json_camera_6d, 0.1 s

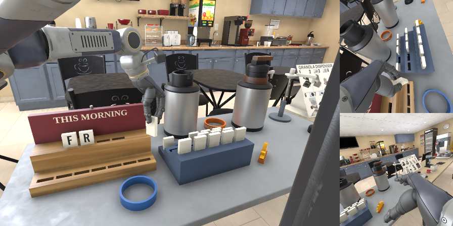R 472 -18 394, -55 29 79, 58 -54 60, 96, tips 15 -12 123, 21 106 124, 4 106 125, -13 107 122, -28 104 102. L -55 19 612, -9 99 7, -61 0 -79, 8, tips 15 -34 124, 24 -57 125, 6 -58 125, -10 -42 56, -22 -41 51. Base. Camera 1173, 2 -92 -39
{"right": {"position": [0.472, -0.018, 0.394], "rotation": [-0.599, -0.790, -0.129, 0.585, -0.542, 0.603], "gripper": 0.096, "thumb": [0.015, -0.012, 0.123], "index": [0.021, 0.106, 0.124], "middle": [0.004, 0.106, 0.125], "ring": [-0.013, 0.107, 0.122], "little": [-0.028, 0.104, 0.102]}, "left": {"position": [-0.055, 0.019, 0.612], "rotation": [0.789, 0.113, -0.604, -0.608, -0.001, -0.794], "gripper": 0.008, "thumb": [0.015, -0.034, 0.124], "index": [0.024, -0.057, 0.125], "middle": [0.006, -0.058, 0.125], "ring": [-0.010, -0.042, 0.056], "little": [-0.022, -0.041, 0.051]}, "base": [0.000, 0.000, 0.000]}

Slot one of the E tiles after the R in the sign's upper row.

{"right": {"position": [0.472, -0.018, 0.394], "rotation": [-0.600, -0.790, -0.129, 0.585, -0.543, 0.602], "gripper": 0.096, "thumb": [0.015, -0.012, 0.123], "index": [0.021, 0.106, 0.124], "middle": [0.004, 0.106, 0.125], "ring": [-0.013, 0.107, 0.122], "little": [-0.028, 0.104, 0.102]}, "left": {"position": [-0.072, 0.018, 0.610], "rotation": [0.597, 0.166, -0.784, -0.787, -0.068, -0.614], "gripper": 0.000, "thumb": [0.016, -0.045, 0.121], "index": [0.023, -0.050, 0.123], "middle": [0.006, -0.053, 0.123], "ring": [-0.010, -0.042, 0.056], "little": [-0.021, -0.042, 0.051]}, "base": [0.000, 0.000, 0.000]}
